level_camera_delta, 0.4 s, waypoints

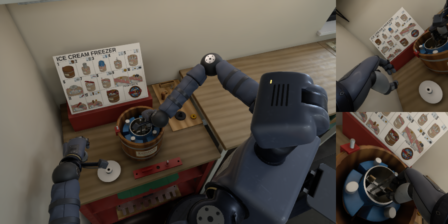R -50 910 630, -1 100 4, -43 -4 90, 6, tips 15 32 125, 15 62 126, 6 44 74, -10 41 64, -22 39 59. L -274 776 404, -6 96 29, 20 29 -93, 23, tips 16 -29 123, 24 -66 124, 6 -68 124, -10 -40 65, -21 -39 59. Base. Camera 1063, 5 78 62, 100 -6 0

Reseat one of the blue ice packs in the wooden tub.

R513411504503491502501t500500500i500500500m500500500r500499502l500500500 L628526589484539497506t499504501i500497501m500499501r500500501l500500501
